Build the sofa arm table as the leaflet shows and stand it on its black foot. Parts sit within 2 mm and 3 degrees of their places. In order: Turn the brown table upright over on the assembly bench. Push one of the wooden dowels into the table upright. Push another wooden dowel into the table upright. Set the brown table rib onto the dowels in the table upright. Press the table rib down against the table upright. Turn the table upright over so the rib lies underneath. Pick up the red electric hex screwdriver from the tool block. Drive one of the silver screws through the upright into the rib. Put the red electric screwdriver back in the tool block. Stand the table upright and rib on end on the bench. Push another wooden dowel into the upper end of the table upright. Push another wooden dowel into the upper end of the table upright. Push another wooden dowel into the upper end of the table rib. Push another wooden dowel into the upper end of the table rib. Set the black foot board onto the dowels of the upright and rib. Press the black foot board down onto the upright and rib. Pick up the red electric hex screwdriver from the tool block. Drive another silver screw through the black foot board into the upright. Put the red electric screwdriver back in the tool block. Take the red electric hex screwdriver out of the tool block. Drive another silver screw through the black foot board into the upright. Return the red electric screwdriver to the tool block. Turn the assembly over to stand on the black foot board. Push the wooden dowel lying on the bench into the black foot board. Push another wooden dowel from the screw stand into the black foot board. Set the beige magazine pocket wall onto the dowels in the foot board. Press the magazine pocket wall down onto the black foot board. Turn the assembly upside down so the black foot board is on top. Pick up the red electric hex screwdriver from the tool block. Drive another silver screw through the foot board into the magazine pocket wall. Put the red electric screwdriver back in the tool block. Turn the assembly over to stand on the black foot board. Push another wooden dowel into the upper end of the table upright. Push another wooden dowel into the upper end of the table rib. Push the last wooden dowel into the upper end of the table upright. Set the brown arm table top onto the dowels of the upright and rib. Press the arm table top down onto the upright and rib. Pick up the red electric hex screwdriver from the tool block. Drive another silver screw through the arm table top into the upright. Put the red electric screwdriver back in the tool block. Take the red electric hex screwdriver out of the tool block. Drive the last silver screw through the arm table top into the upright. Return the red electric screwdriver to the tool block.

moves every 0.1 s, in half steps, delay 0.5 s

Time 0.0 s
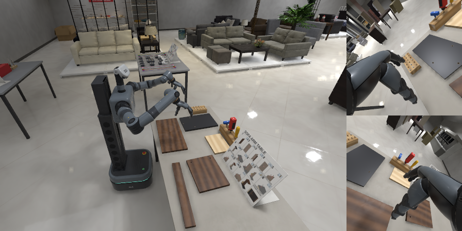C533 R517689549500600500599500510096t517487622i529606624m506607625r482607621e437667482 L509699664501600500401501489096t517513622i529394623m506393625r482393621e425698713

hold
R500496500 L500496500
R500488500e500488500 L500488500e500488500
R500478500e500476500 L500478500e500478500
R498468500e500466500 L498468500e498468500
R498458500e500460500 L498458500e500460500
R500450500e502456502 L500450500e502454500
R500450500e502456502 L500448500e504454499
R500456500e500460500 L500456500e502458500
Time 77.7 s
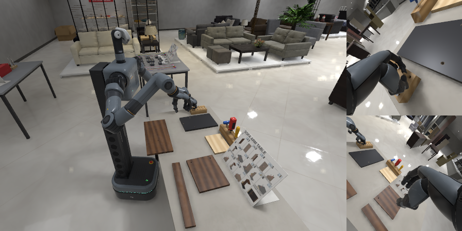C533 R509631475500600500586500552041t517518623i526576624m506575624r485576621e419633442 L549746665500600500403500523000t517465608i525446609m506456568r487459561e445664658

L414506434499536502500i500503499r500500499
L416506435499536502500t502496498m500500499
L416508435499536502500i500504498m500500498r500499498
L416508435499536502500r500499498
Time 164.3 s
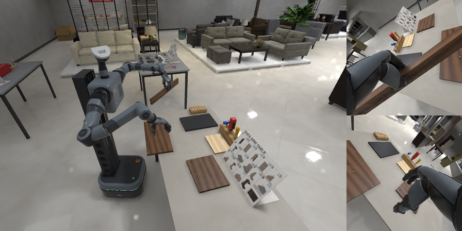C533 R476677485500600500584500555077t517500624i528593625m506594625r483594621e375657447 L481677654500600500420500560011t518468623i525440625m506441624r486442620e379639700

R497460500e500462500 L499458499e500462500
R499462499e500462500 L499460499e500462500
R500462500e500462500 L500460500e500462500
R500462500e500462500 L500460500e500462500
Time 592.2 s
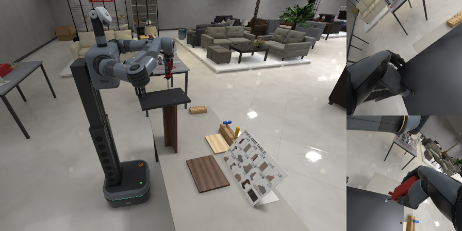C533 R486602559499600499500501600035t516521623i526572624m506574624r486566621e459572454 L442642543509597477532476408074t516498624i528408624m506408624r483409621e457571613

Rr498496499
R502514498r498499500 Li500502501
Rr498500500 Lt500498500
Rr498500500 Lt501491500i500505500m500503500r500502500
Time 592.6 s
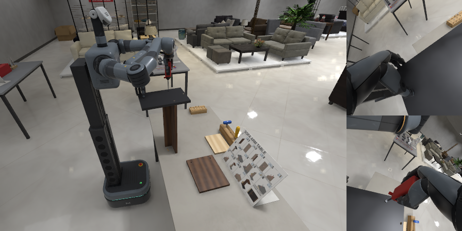C533 R486602559499600499500501600035t515521623i526572624m506574624r486566621e459572454 L442642543509597477531476408074t516498624i528408624m506408624r483408621e457571613

R502514498r498500500 Lt501483500i499509500m500505500r500503500
Rr498498500 Lt501480500i499511500m500507500
Rr498498499 Lt501489500i499508500m500505500
R502514498r498498500 Lt501493500m500506500
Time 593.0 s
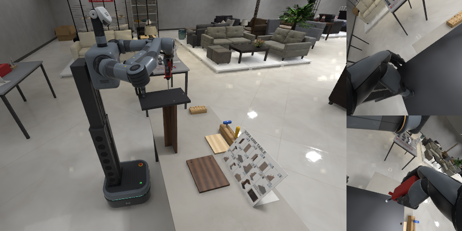C533 R486603559499600498500502600035t515521623i526572624m506574624r486565621e459572454 L442642543509597477531476408074t516498624i528408625m506407624r483408621e457570613

Rr498500500 Lt500497500i500506500m500505500
Rr498498500 Lt501500500i500504500m500504500
R504514496t516548477r498500500 Lt500501500i500503500m500503500
Rr498499500 Lt500502500
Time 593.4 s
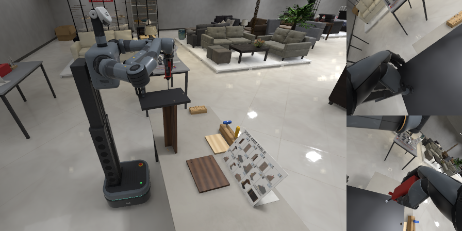C533 R486603559499600498500502600035t515521623i526572624m506574624r486566621e459572454 L442642543509597477531476408066t517491624i528409625m506408625r483409621e457570613

Rr498500500 Lt500503500i500502500m500502500
R502514496r498499500 Lt500503500
Rr498499500 Lt500503500
Rr498499500 Li500502500
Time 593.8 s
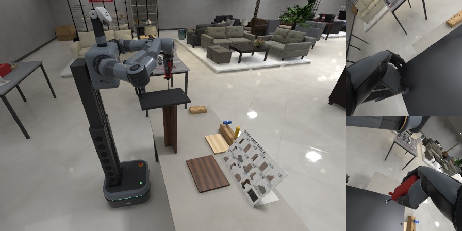C533 R485603560499600498500502600035t515521623i526572624m506574624r486565621e459572454 L441642544509597477531475408064t517490624i528410625m506409625r483409621e457570614

R504514496r498499500e494496494 Lt500502500
Rr498499500
Rr498500500 Lr500501500
R502514498r498500500
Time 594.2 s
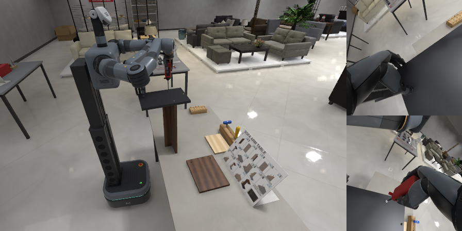C533 R485603559499600498499502600035t516521623i526572624m506574624r486566621e459572454 L441642544509597477531475408066t517492624i528410625m506409625r484410621e457570614

Rr498500500 Li500501500
R504514496i498472490r498499500
R504514496r498498499
Rr498498499 Lt500501500
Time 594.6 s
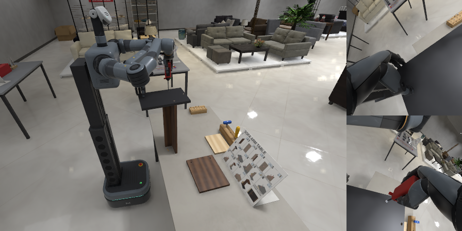C533 R486604559499600498499502600035t516521623i526572624m506574624r486566621e459572454 L442642543509597477531476408068t517493624i528409625m506409625r484410621e457570613

R504514498r498499500
R504514498r498498500
Rr498498500
Rr498500500
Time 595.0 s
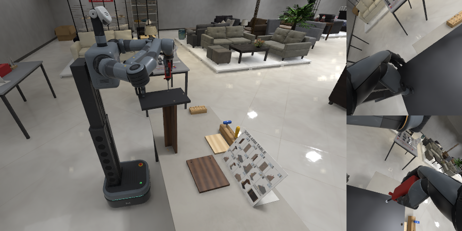C533 R485604559499600498499502600035t516521623i526572624m506574624r486566621e459572454 L441642543509597477531476408068t517494624i528409624m506409625r483409621e457570613

Rr497502500
Rr497502500
Rr498499500
Rr498496499
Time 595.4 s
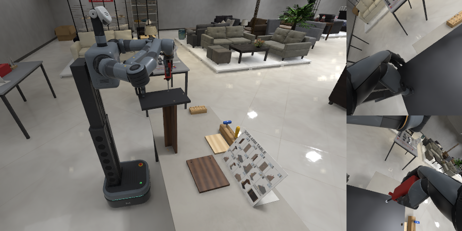C533 R485604559499600498499502600035t515521623i526572624m506575624r486565621e459572454 L441642543509597477531476408068t517494624i528409624m506409625r483409621e457570613

Rr498496499
Rr498498500
Rm500479493r498500500
Rr498500500
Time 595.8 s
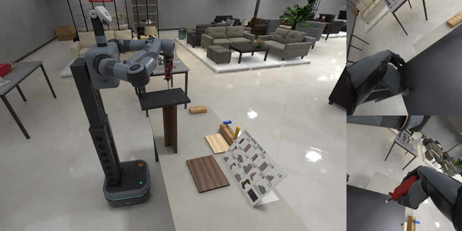C533 R485605559499600498499502600035t515521623i526572624m506575624r486566621e459572454 L441642543509597477531476408068t517494624i528409624m506409625r483409621e457570613

R504510496r498499500
Rr498497499
Rt521548477r498497499
Rr498498500
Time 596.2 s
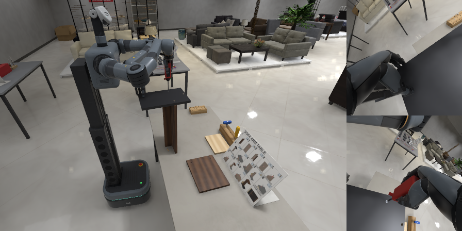C533 R485605559499600498499502600035t512522623i526571624m506576625r486565621e459572454 L442642543509597477531476408069t517494624i528409624m506409625r483409621e457570613

Rr498497500 Lr500501500
R502514496r498498500
Rr498500500
Rr497502500
R504516496r497501500
Rr498497499
Rr498496499
